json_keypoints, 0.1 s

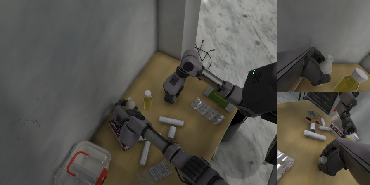R 558 -287 23, 1 0 -100, 34 94 0, 19, tips 15 31 123, 22 65 125, 5 65 124, -11 40 58, -27 38 54. L 711 -139 75, -5 -82 -57, -100 6 0, 38, tips 14 -20 124, 23 -72 125, 5 -73 125, -11 -40 62, -27 -38 57. Base. Camera 231 619 1600, 26 -46 -85, -90 -44 -4
{"right": {"points": [556.5, -287.1, 143.2, 551.3, -305.8, 23.2, 564.8, -268.9, 23.3], "thumb": [14.7, 30.6, 123.3], "index": [22.1, 64.9, 124.8], "middle": [5.0, 65.1, 124.5], "ring": [-11.5, 40.0, 58.4], "little": [-27.2, 37.8, 53.8]}, "left": {"points": [715.9, -40.4, 143.7, 681.7, -137.0, 74.9, 739.3, -140.2, 75.0], "thumb": [14.5, -20.2, 124.1], "index": [22.8, -72.5, 125.0], "middle": [5.0, -73.3, 124.9], "ring": [-11.4, -40.0, 61.9], "little": [-27.1, -37.5, 56.5]}, "base": [0.0, 0.0, 0.000]}

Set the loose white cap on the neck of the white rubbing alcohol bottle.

{"right": {"points": [552.4, -283.4, 182.1, 559.7, -293.4, 62.1, 567.8, -271.0, 63.1], "thumb": [16.5, 50.0, 117.1], "index": [21.1, 54.3, 121.7], "middle": [5.0, 55.1, 120.5], "ring": [-11.4, 41.0, 57.5], "little": [-27.1, 38.2, 53.1]}, "left": {"points": [715.8, -40.3, 143.7, 688.9, -137.2, 74.8, 731.8, -139.6, 74.8], "thumb": [17.8, -54.2, 113.0], "index": [21.8, -54.8, 120.9], "middle": [5.0, -55.5, 118.9], "ring": [-11.4, -40.0, 58.9], "little": [-27.1, -37.5, 55.0]}}
